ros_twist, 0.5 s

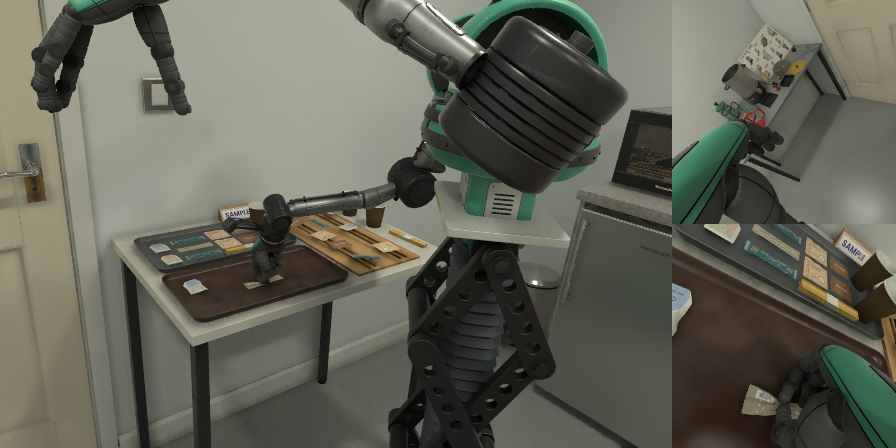R 437 -169 3, -7 15 -99, 45 -88 -16, 0, tips 16 37 107, 20 51 108, 6 44 65, -10 40 58, -21 40 53. L 441 395 501, 1 0 -100, -96 -26 -1, 96, tips 15 12 123, 21 -106 124, 4 -106 125, -13 -107 122, -28 -104 102. Base. Camera 170 878 576, 9 -93 -35, -99 -12 7

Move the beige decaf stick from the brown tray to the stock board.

right_twist: {linear: {x: 0.001, y: 0.001, z: 0.021}, angular: {x: 0.00, y: 0.00, z: 0.00}}
right_gripper: {position: 0.000}
right_thumb: {thumb_x: 0.000, thumb_y: 0.000, thumb_z: 0.000}
right_index: {index_x: 0.000, index_y: 0.000, index_z: 0.000}
right_middle: {middle_x: 0.000, middle_y: 0.002, middle_z: -0.002}
right_ring: {ring_x: 0.000, ring_y: 0.001, ring_z: -0.003}
right_little: {little_x: -0.001, little_y: 0.002, little_z: -0.002}
left_twist: {linear: {x: 0.000, y: 0.000, z: 0.000}, angular: {x: 0.00, y: 0.00, z: 0.00}}
left_gripper: {position: 0.096}
left_thumb: {thumb_x: 0.000, thumb_y: 0.000, thumb_z: 0.000}
left_index: {index_x: 0.000, index_y: 0.000, index_z: 0.000}
left_middle: {middle_x: 0.000, middle_y: 0.000, middle_z: 0.000}
left_ring: {ring_x: 0.000, ring_y: 0.000, ring_z: 0.000}
left_little: {little_x: 0.000, little_y: 0.000, little_z: 0.000}
cmd_vel: {linear: {x: 0.000, y: 0.000}, angular: {z: 0.000}}
